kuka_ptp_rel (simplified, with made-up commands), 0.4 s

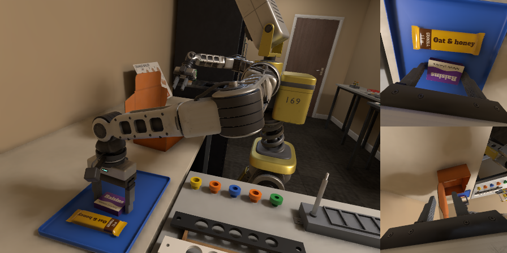R joints 94 59 -91 90 -49 69 -64, 480 -189 1057, 2 70 -71, -100 2 0, 39. L joints 102 92 -119 95 -92 73 -87, 331 528 878, 0 0 -100, 100 0 0, 88. Torso joints 430. Base. Camera 7 909 1277, 31 -89 -34, -93 -36 9

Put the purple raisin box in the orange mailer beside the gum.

L: PTP_REL {A1 -0.07, A2 0.20, A3 0.09, A4 0.10, A5 0.05, A6 -0.20, A7 -0.13}
L: GRIP(81.7)
